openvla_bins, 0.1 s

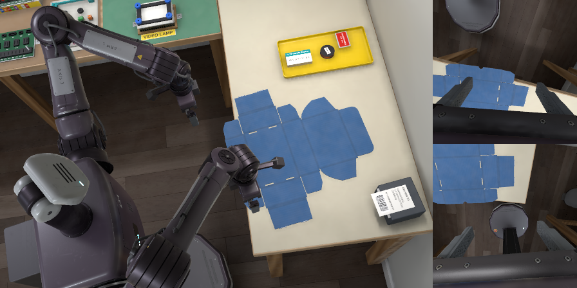R 85 122 1250, 13 39 91, 29 86 -41, 110. L -82 -116 1429, 14 39 91, -29 -86 41, 110. Base. Camera 1561, -14 -38 -91

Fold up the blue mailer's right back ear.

128 128 128 128 128 128 255 128 128 128 128 128 128 255 128 129 128
